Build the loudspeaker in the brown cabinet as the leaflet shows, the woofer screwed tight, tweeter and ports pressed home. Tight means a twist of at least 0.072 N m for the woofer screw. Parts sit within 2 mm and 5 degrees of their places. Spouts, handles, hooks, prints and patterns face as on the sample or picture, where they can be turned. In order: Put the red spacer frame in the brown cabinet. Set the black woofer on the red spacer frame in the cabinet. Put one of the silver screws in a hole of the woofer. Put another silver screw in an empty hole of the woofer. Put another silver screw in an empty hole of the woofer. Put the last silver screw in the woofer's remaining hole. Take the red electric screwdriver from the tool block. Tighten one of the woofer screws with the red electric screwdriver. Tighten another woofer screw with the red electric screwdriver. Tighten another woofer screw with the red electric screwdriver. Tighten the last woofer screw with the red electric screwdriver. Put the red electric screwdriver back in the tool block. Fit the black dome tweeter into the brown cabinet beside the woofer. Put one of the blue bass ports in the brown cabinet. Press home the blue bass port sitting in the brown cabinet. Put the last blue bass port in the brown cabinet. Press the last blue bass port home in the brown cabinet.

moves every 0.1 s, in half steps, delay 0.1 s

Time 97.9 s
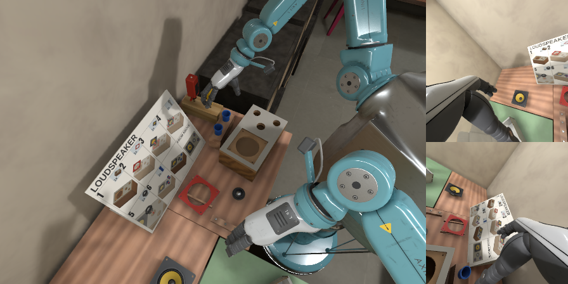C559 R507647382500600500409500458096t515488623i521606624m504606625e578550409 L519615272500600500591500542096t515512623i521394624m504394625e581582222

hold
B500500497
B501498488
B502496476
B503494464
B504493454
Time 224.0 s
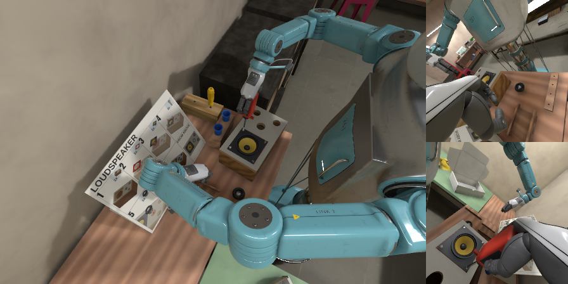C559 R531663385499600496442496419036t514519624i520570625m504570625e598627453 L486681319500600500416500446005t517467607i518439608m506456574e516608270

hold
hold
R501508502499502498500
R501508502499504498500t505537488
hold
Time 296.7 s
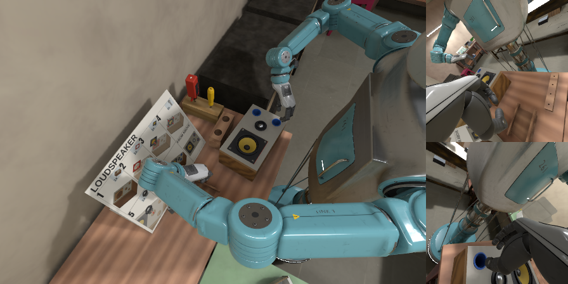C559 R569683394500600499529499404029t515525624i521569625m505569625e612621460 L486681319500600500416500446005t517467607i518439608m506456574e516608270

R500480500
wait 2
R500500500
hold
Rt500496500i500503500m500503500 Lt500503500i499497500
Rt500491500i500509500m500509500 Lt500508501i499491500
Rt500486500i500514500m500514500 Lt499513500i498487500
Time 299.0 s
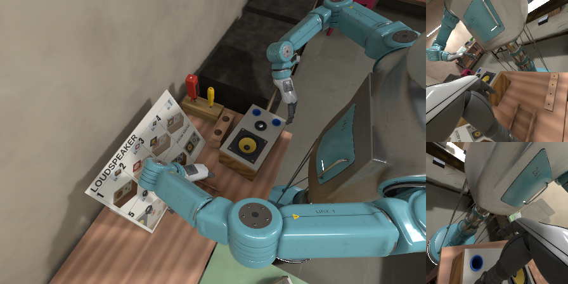C559 R569679394501600498529498404096t516488623i521602625m504606625e613619460 L486681319500600500416500446072t515512623i516394624m506456574e516608270

hold
hold
hold
hold
hold
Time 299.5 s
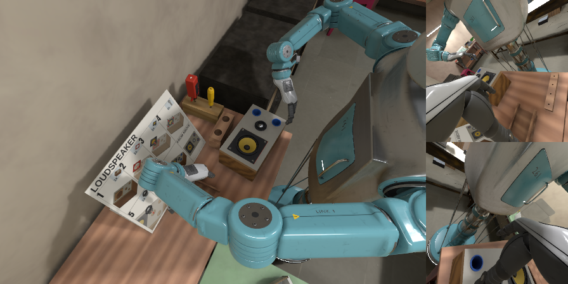C559 R569679394501600498529498404096t516488623i521602625m504606625e613619460 L486681319500600500416500446072t515512623i516394624m506456574e516608270

done
